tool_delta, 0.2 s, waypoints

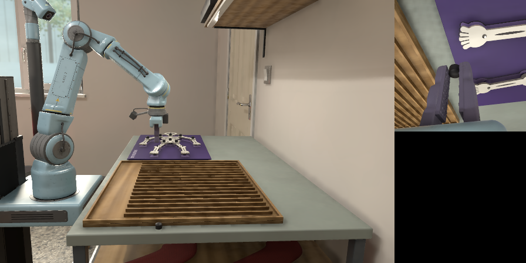R -149 230 1118, 0 100 0, -8 0 100, 13. Base. Camera 1173, 0 18 98, 100 -2 0

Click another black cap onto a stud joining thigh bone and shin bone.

R459547500499500500487
